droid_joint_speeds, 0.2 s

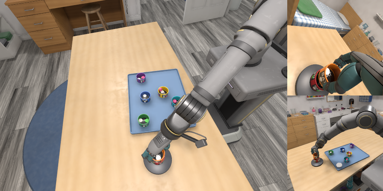R joints -42 51 -13 80 -7 15 27, 553 315 87, 0 0 -100, 96 27 0, 43, tips 13 12 105, 20 67 105, 4 68 105. Torso joints 551. Base. Camera 597 437 606, -8 -58 -81, -97 23 -6

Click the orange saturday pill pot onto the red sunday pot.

[-0.02, 0.15, -0.02, -0.01, 0.00, -0.13, 0.05, 0.65, 0.000, 0.003, -0.005, 0.000, 0.000, 0.000, 0.004, -0.003, -0.005, 0.000, 0.000, 0.000, 0.00]
